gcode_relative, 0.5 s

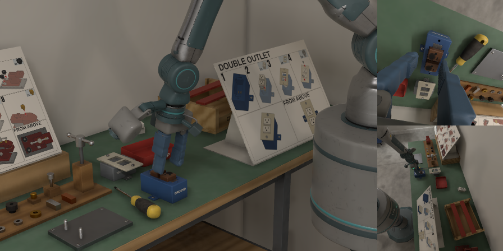R 370 398 940, 19 10 -98, -13 99 8, 48. Base. Camera -756 1248 1555, 72 -60 -34, -65 -76 -1

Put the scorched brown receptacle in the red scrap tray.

G91 G1 X3.3 Y-0.9 Z-15.1
